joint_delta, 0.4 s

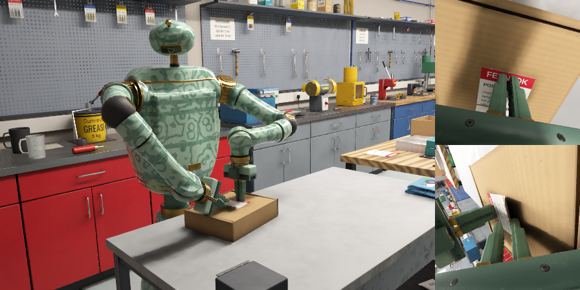R joints 95 30 -143 100 -143 -33 130, 368 -45 85, -16 85 -50, 10 -49 -86, 12. L joints 66 24 -89 112 93 -106 43, 353 43 77, 3 -5 -100, 98 18 2, 5. Torso joints 383. Base. Camera 1314 -855 525, -75 63 -19, 65 76 -4

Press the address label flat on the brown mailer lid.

R509506491501499488506500 L498500499498497501498502 B500500500
